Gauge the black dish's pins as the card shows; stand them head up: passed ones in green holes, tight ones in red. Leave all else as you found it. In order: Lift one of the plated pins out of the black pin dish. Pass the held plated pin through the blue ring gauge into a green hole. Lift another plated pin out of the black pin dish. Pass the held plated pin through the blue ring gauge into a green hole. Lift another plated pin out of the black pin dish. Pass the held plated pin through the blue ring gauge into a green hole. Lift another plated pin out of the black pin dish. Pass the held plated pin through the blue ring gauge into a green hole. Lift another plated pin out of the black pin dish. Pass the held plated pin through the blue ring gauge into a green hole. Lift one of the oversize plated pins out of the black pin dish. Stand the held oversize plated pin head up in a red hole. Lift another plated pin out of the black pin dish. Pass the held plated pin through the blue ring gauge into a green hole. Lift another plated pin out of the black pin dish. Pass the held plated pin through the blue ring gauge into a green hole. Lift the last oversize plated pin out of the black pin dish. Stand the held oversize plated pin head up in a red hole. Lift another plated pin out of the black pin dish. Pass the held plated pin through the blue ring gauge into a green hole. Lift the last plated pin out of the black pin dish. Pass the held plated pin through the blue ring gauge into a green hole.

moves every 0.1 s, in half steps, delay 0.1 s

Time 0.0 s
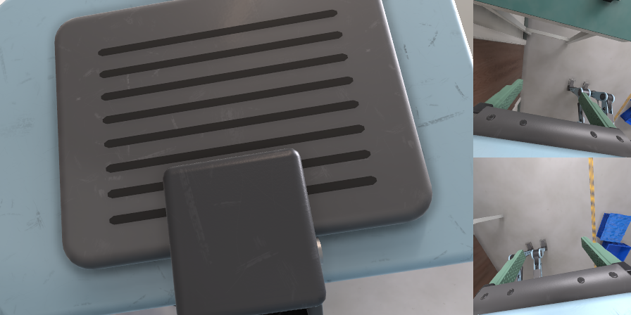C526 R611602304500600499583500444110e612541227 L428607401501600501583500444110e371548349

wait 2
B502498502
B504496504
B505495505
B507494507
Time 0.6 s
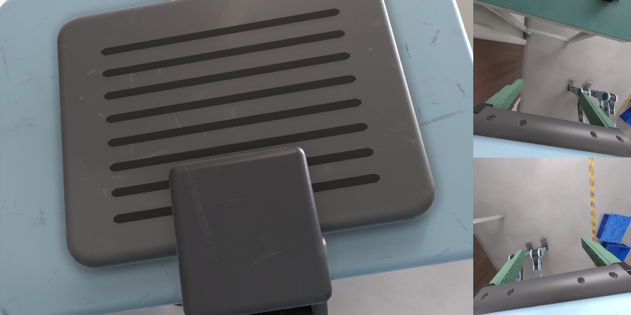C526 R612602305500600499584500445110e613541228 L429607401501600501584500445110e372548349

B509492509
B510490510
B512488512
B514486514
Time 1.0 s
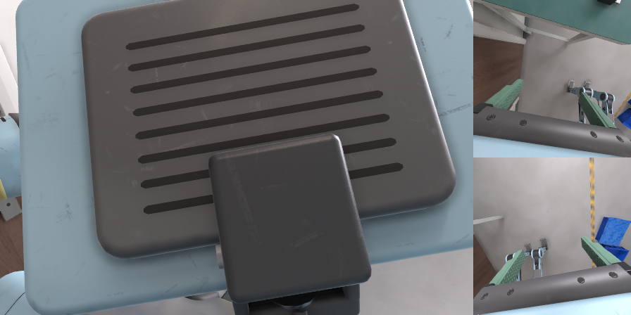C526 R616602310500600499585500447110e618541232 L430607401501600501585500447110e374548347

B516485515
B517484517
B519482519
B520481520
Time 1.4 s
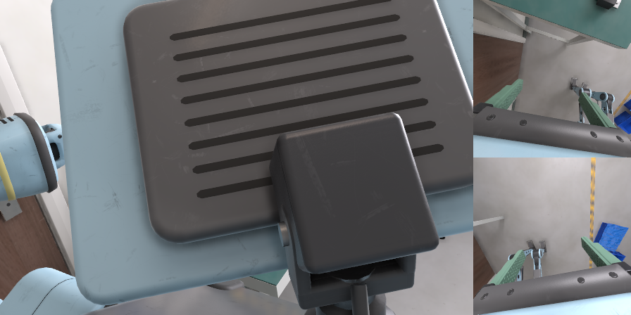C526 R622602319500600499587500452110e629541241 L433607401501600501587500452110e379548344

B522479521
B524478523
B525477525
B526475526
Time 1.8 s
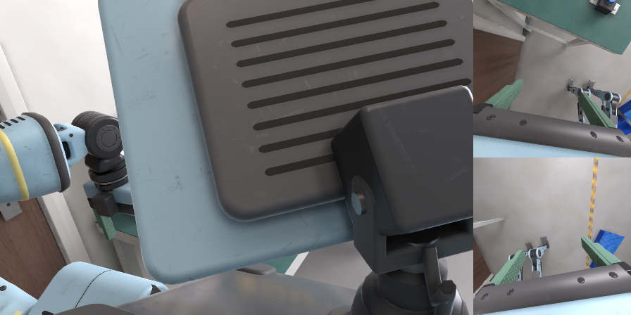C526 R631602331500600499590500457110e642541253 L437607401501600501590500457110e387548341

B528474527
B529473528
B530472530
B532471531
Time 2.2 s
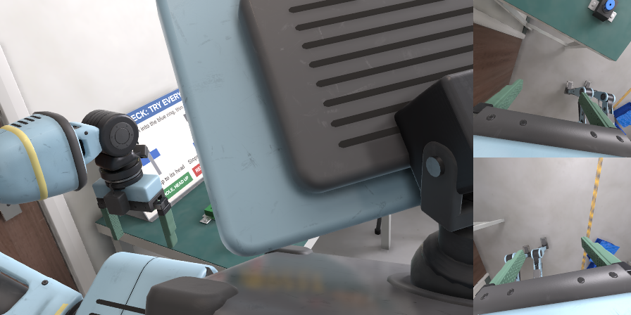C526 R641602348500600499594500465110e658541271 L441607401501600501594500465110e396548337

B533469533
B534468534
B535468534
B537467535
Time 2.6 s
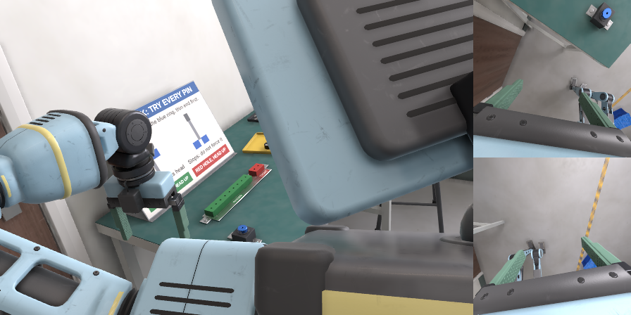C526 R651602369500600499597500475110e675541293 L446607401500600501597500475110e408548333

B538465536
B538464538
B539464538
B540464539
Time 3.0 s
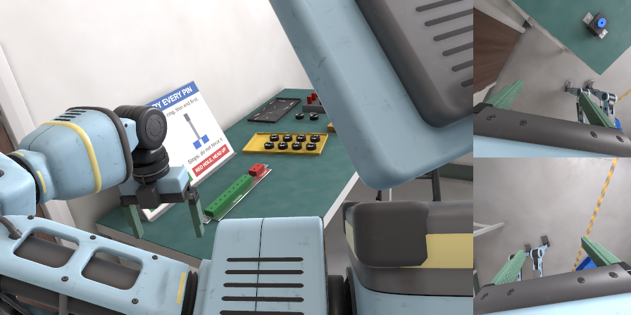C526 R659602393500600499599500485110e691541320 L453607403500600501599500485110e421548331

B541463539
B541462540
B542462541
B543462542
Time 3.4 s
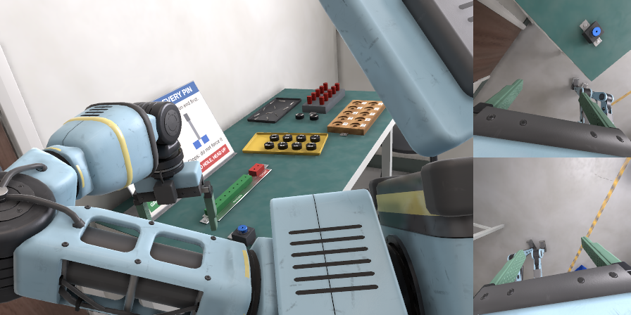C526 R665602420500600499600500497110e705541351 L459607405500600501600500497110e436548330

B543461541
B543461541
B543461542
B543461542
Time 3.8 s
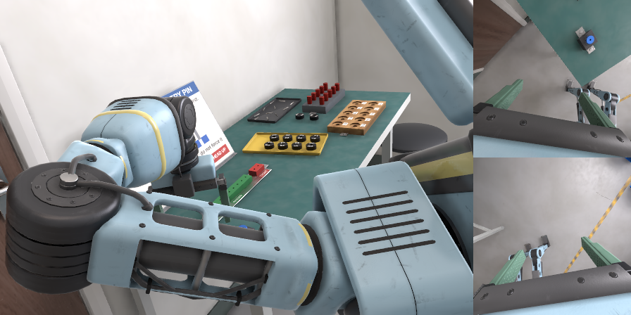C526 R667602449500600499600500510110e716541386 L465607408500600501600500510110e452548331

B543461542
B543460542
B544460542
B544460543
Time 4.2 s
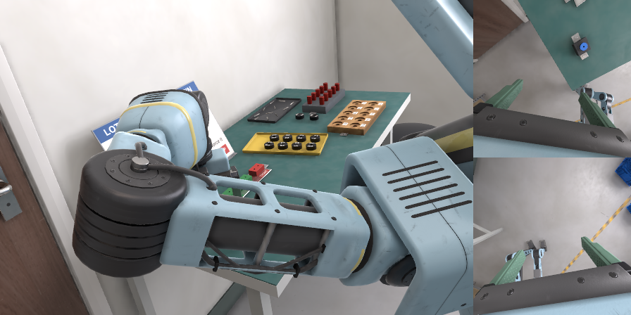C526 R666602478500600499597500523110e723541421 L470607412500600501597500522110e467548334

B544461543
B543461542
B543461541
B542461541
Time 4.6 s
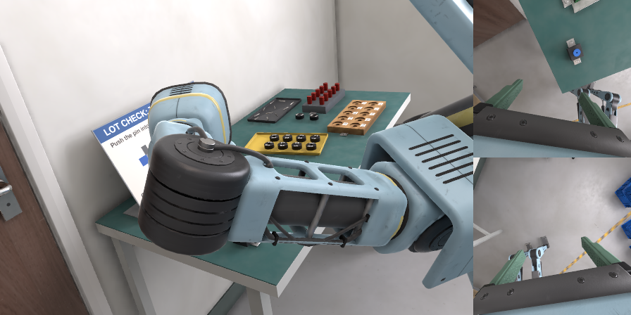C526 R661602507500600499594500535110e724541458 L475607416500600501594500535110e482548338

B542462541
B542462540
B541463539
B540463539
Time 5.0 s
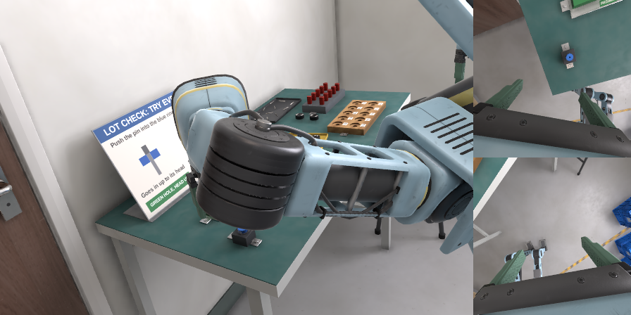C526 R653602534500600499589500546110e722541494 L480607422500600501589500546110e496548345

B539464539
B538465537
B537466536
B537466536
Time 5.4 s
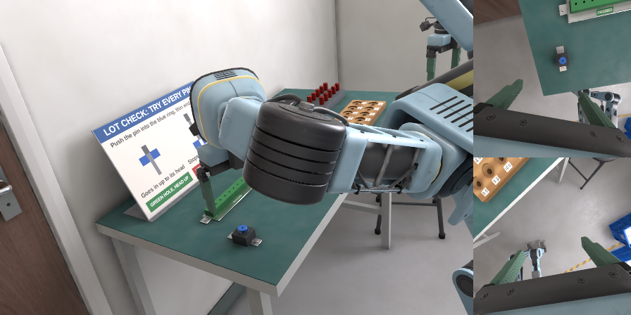C526 R643602558500600499583500556110e716541526 L484607427500600501583500556110e509548353

B536467535
B535468534
B533469532
B532470531
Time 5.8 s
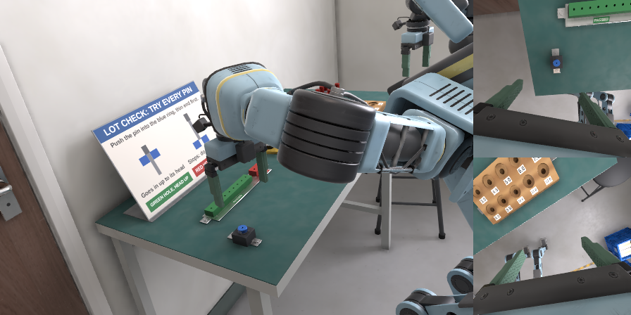C526 R631602579501600499577500564110e706541555 L486607432499600501577500564110e519548361

B531472530
B530473530
B528474528
B526475526
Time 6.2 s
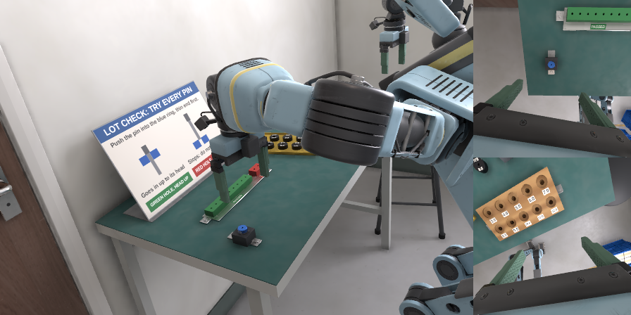C526 R619602596501600499571500571110e696541580 L488607436499600501571500571110e527548369

B525476525
B524477523
B523479522
B521481521
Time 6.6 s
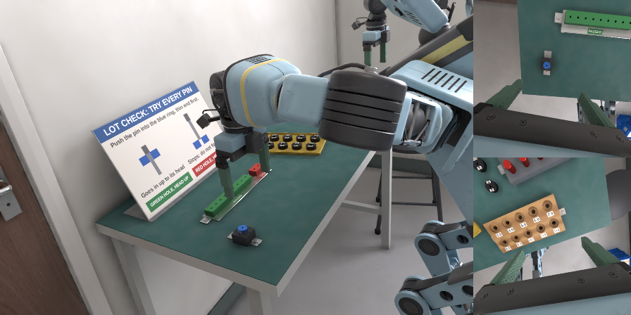C526 R608602609501600500565500576110e686541599 L489607440499600501565500576110e534548376

B519482519
B517483517
B515485515
B514486514
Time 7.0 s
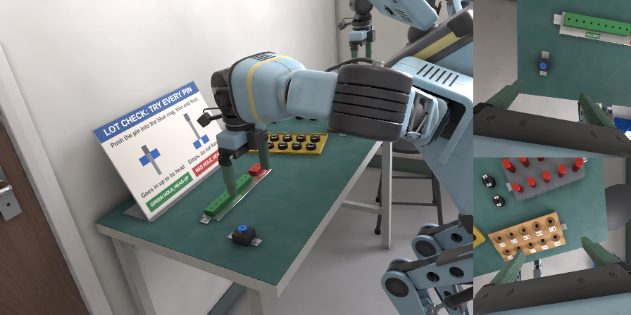C526 R599602619501600500561500579110e677541613 L490607443499600501561500579110e538548382

B513488513
B511490511
B509491509
B507493507
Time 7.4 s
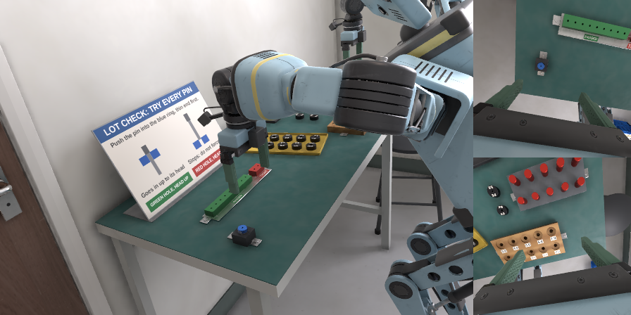C526 R593602624501600500558500581110e671541622 L490607445499600501558500581110e541548386

B506495506
B504496504
hold
hold
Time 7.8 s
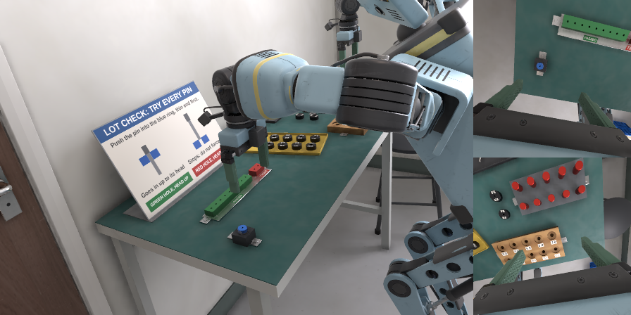C526 R590602627501600500557500582110e668541627 L490607446499600501557500582110e542548387

hold
hold
hold
hold
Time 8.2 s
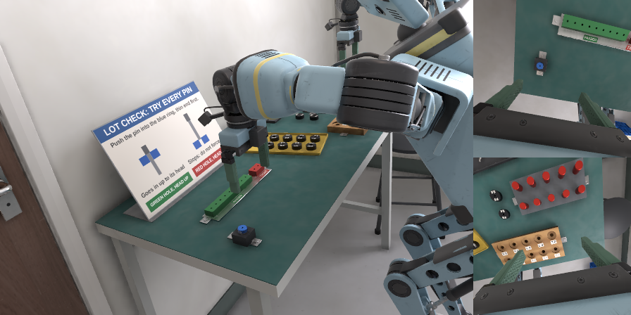C526 R591602626501600500557500582110e668541627 L491607446499600501557500582110e542548388

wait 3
L501500502502498499500
L499502504504496501500
L498504507508494499500e496520493
L497504511510492499500e494532487
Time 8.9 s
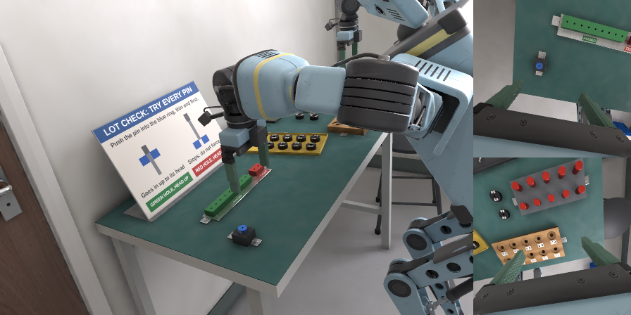C526 R591602627501600500557500582110e668541627 L491607446499600502556499583110e542549387

L495504518515490499500e492538488
L495504523518488498500e490542489
L495504529520486496500e487548487
L495504535522484495500e482554491
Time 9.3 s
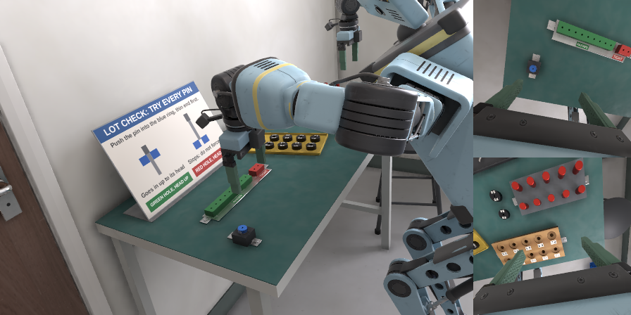C526 R591602627501600500557500582110e668541627 L490608450500599513549489586110e541556385

L495504544523484495500e479560494
L494498554527484493500e475562500
L495494563527486491500e467564509
L496488571527488491500e463564514
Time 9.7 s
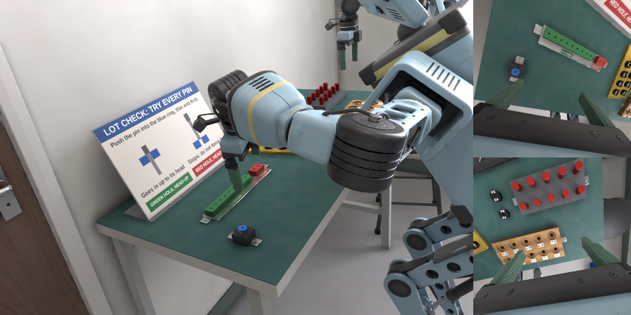C526 R591602627501600500557500582110e668541627 L489608459502595530538471588110e536569384

L499484580528490489500e456564525
L502476585527492487500e452558532
Re502498499 L507468592525494486500e447550544
L513458599523496486500e444538554
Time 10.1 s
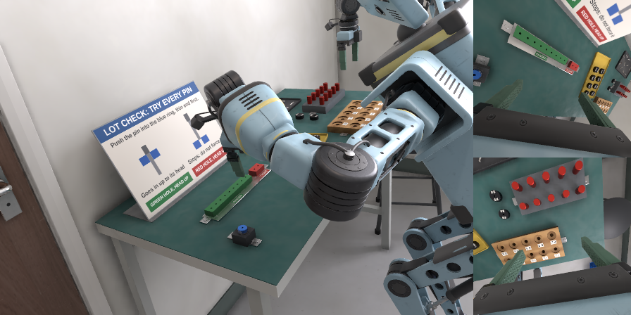C526 R591602626501600500557500582110e668541627 L489604476506587549528451583110e527583389

L521450603520498489500e444528560
L527446603517500488500e441518572
L534440598515504489500e445506577
L542436596511506490500e448494580
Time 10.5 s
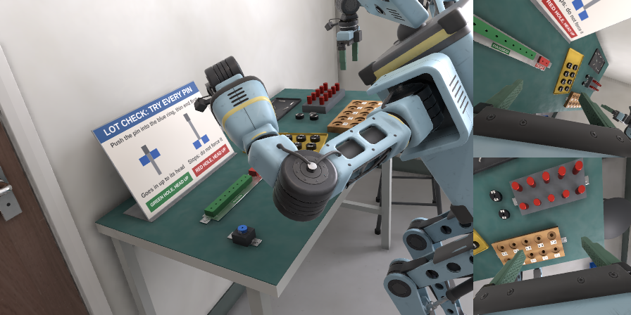C526 R591602627501600500557500582110e668541627 L493594498513578561521437575110e514589403

L549434593508506493500e453478582
L556436589504504494500e459472581
L560434581503504497500e466464578
L563440572501506497500e474456576
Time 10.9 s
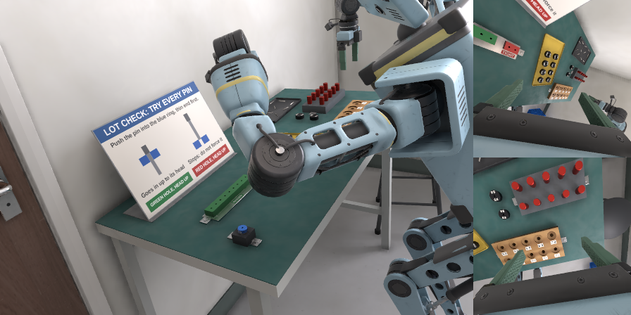C526 R591602627501600500557500582110e668541627 L503580518521573565520432570110e504585420

L565442565500506500500e481450571
L565450559498504501500e486452568
L562456549496504501500e493452563
L558462542497502503500e499450555
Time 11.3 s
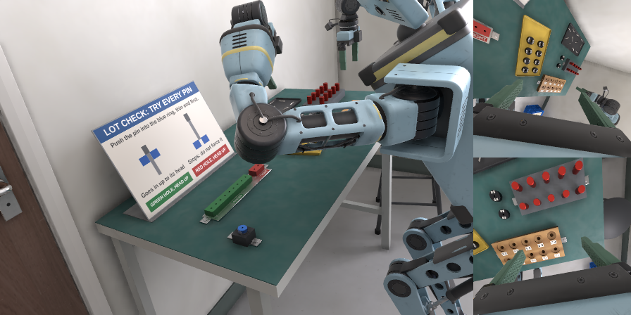C526 R591602627501600500557500582110e668541627 L517568532524573564522432570110e499575437

L553468535497502503500e503452547
L547476529497500503500e504462539
L539480523497500503500e505466530
L533484517497500503500
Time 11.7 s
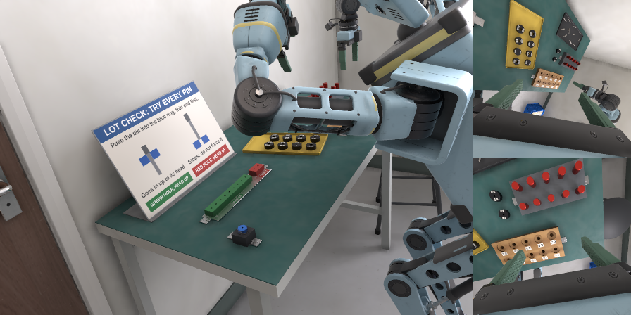C526 R591602627501600500557500582110e668541627 L529561540523576561524435572110e499565447

L525488511
L514494506501500502500
hold
hold
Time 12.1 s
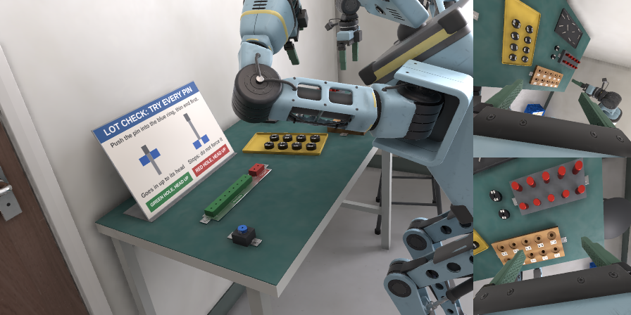C526 R591602627501600500557500582110e668541627 L535558543521577560526437573110e500561451

hold
hold
R503500503
R506498506500502500500
R509496510503504501500
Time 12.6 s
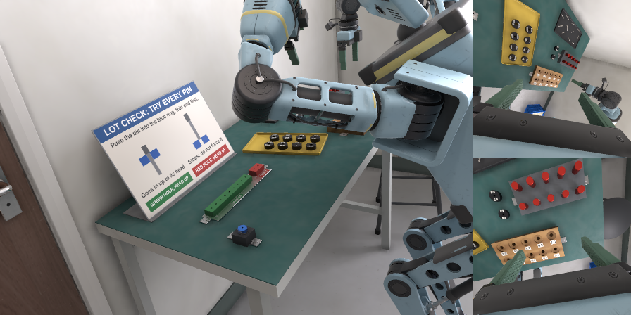C526 R591602627501600500557500582110e668541627 L535558543521577560526436573110e500561451

R512496511503506501500
R515496514503508501500e520500496
R520494517505508503500e523500493
R523494520505510503500e527504493
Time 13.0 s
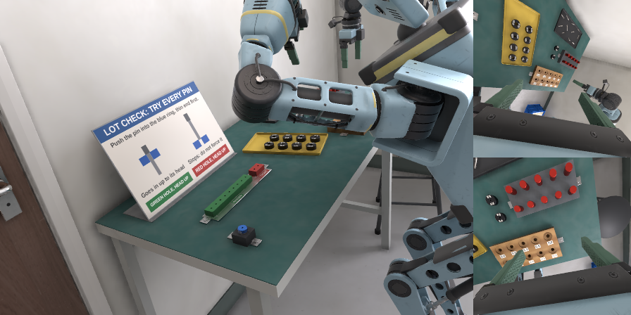C526 R594601630499600502561499579110e671542626 L535558543521577560526436573110e500561451

R526494523503512503500e530508495
R527494525503512503500e532508494
R531496524503512503500e532510494
R533496523504514505500e538516494
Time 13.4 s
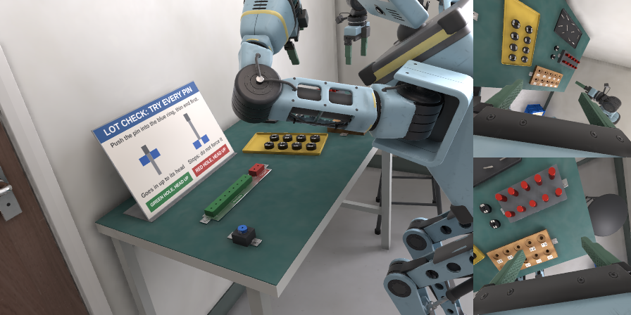C526 R600600635497600505567499574110e678543625 L535558543521577560526436573110e500561451

R533498523504514505500e538518494
R533500523504514505500e538520494
R532502521504516505500e538524494
R531506519502516506500e536528495
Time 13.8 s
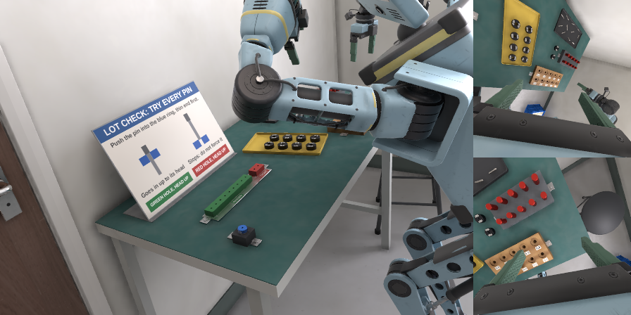C526 R607599640493599508575500566110e686547624 L535558543521577560526436573110e500561451

R531508517502514506500e536530495
R528510514502514506500e533536498
R523512512501512508500e529540499
R518514511501512508500
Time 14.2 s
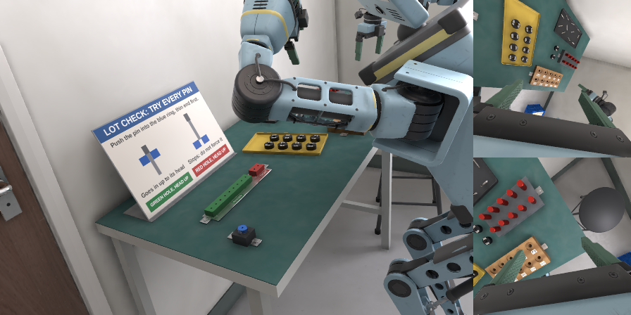C526 R613601643489599510582503557110e694554623 L535558543521577560526436573110e500561451

R513516508500510506500
R508518504498508507500e514542504
R501518502499508509500e511550507
R494518500501506508500e503548510
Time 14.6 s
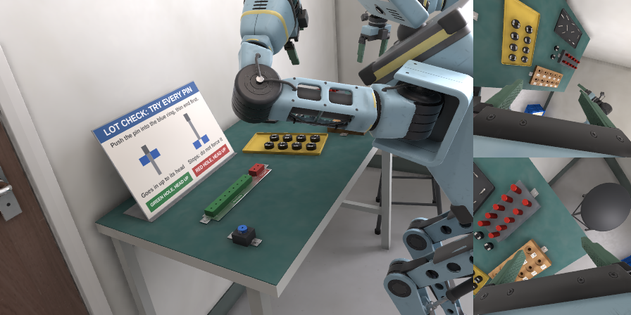C526 R616605645484598510585509551110e698563623 L535558543521577560526436573110e500561451

R489518497500504506500e497544511
R483516493500502506500e492544513
R477512493502500508500e486542515
R472510490502500508500e481540519
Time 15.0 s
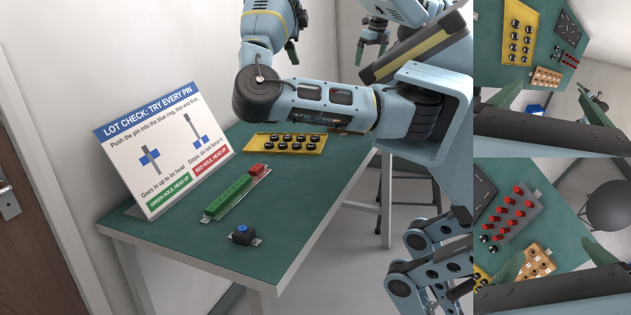C526 R613608644479597511586513549110e698573625 L535558543521577560526436573110e500561451

R467508488502498506500
R464504486504496505500
R462500487506496506500e468524519
R460496486508496506500e468516517 Le501498497
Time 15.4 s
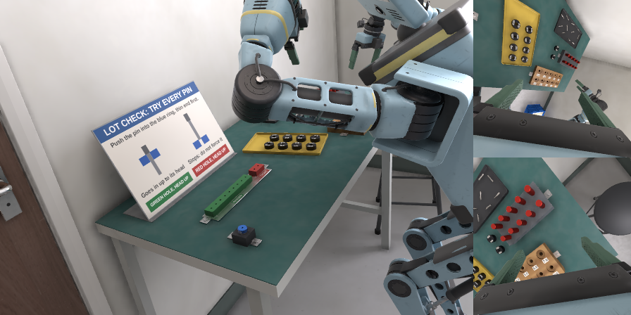C526 R606610641474596513585516551110e693581629 L535558543521577560526436573110e500561451

R459492484508496506500e464510518
R459488484509494503500e462506519 Le500502500
R461488483509494503500e459502517
R461484483512494505500e465496516
